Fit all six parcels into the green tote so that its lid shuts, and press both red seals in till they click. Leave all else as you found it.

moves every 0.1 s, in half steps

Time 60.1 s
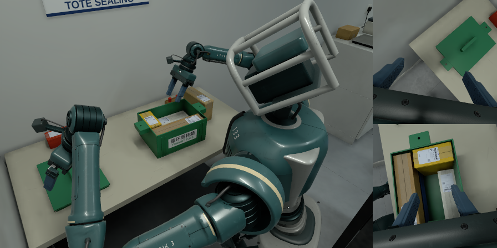C537 R489645491458587473446500584060e582615518 L420629372452587515530500595110e461628304

B506499446
B507499439
B507499433
B508499428
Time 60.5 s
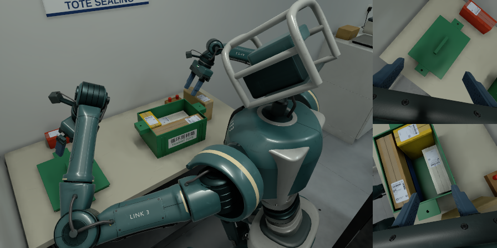C537 R509645506454587481463500593060e604615515 L418629402456587524548500588110e446628327

B508499424
B508499423
B508499422
B509499424
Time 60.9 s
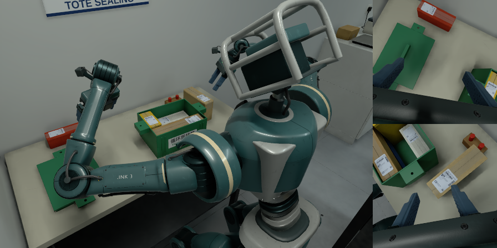C537 R537645519451587493486500599060e631615505 L424629439463587533567500574110e433628360

B509499425
B508499430
B507499436
B506499443
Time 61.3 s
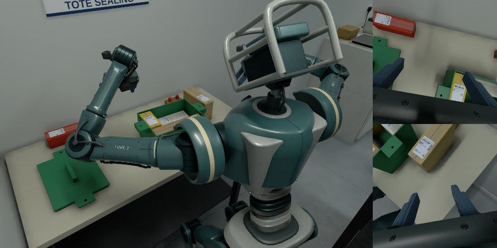C537 R563645525450587503507500600060e653615491 L436629471471587540581500558110e428628392

B505499451
B504500460
B503500469
L499500499 B502500480
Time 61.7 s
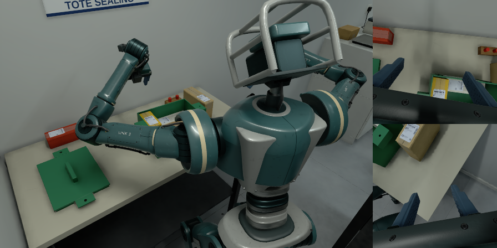C537 R577645525451587509518500598060e664615480 L446629486475587544587500549110e429628411

B501500491
hold
hold
hold
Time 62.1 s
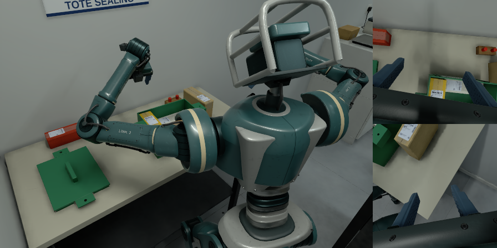C537 R578645525451587509519500598060e666615479 L446629487476587544588500548110e429628413

hold
L490504498500492500466
L476510497500484500500e494494484
L456520496500470500500e490486474
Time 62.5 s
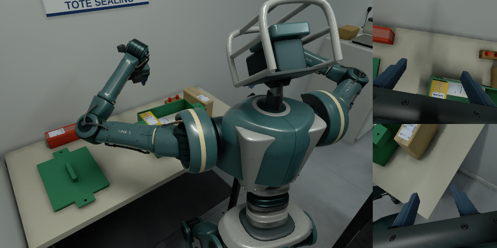C537 R578645525451587509519500598060e666615479 L443631487472587542583500555096e429627412

L441526494501458501500e490478471
L430532490500450503500
L426534489500448503500
L424536490501446501500
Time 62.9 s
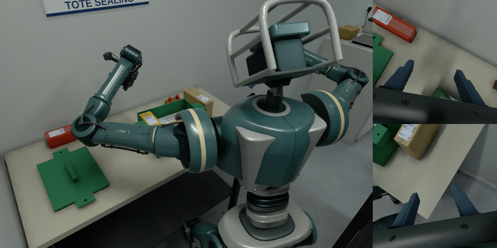C537 R578645525451587509519500598060e666615479 L427638485458586528557501582076e427625408

L427534490501446501500
L427534490500446503500
L428534489500446503500e502500509
L427534487500446503500e502494511
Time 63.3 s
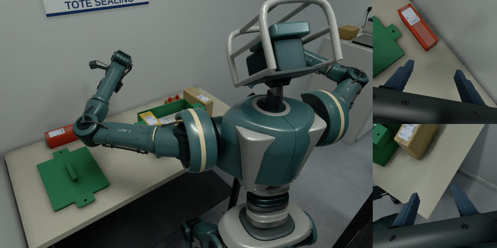C537 R578645525451587509519500598060e666615479 L411646482449586508518501598076e428626409

L428532489501446504500e505498517
L431534489503446503500e507502526
L430534488501446501500e507492526
L431532489500448503500
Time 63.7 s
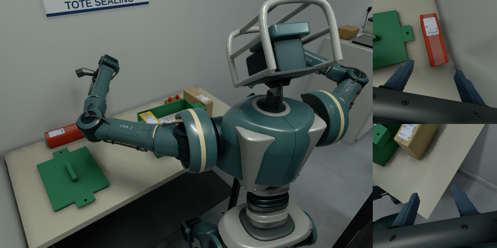C537 R578645525451587509519500598060e666615479 L395654479449585487476501597076e429626414

L433530491501448504500
L444528491500454503500e518492541
L452522492501462501500e516486539
L466514495501474501500
